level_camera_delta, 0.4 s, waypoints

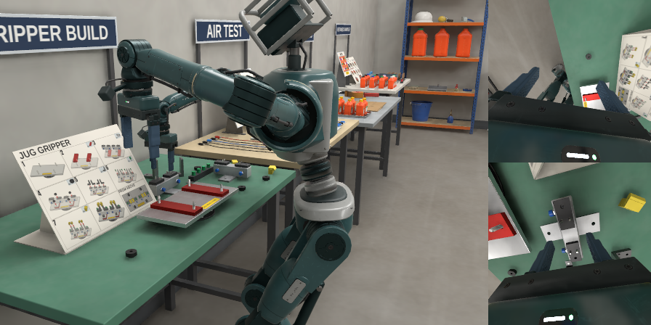R -295 481 1666, 1 100 -2, -92 2 39, 62. L -235 263 1063, 0 100 0, -65 0 76, 110. Base. Camera 578, 0 27 96, 100 0 0

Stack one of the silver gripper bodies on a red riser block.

R501565504500499500500 L500500500
